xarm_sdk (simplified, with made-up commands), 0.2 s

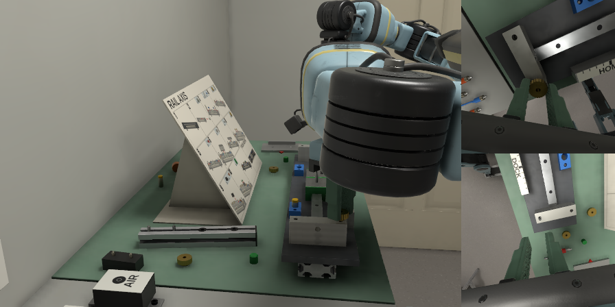R 370 -380 1065, 0 0 -100, 100 0 0, 22. L 375 76 971, 0 0 -100, -60 -80 0, 25. Base. Camera 425 764 1268, 18 -94 -28, -98 -17 -3
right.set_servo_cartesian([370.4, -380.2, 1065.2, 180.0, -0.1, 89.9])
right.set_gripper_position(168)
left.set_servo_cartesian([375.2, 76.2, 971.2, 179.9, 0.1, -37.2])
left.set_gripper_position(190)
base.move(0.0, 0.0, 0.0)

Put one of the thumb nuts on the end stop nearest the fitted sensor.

right.set_servo_cartesian([370.7, -380.5, 1065.2, 180.0, -0.2, 89.9])
left.set_servo_cartesian([376.2, 76.1, 970.3, 179.9, 0.1, -64.2])
left.set_gripper_position(1)
base.move(0.1, -0.1, 0.0)
